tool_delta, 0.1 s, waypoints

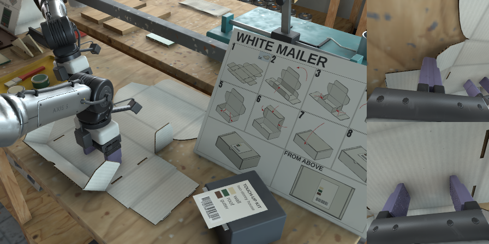R -192 589 625, 0 100 0, 75 0 -66, 72. L -285 570 855, 23 96 -19, 73 -30 -62, 0. Base. Camera 604, 0 62 79, 100 0 0

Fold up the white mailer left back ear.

R500499509500500500501 L500520489496500500500 B500500500
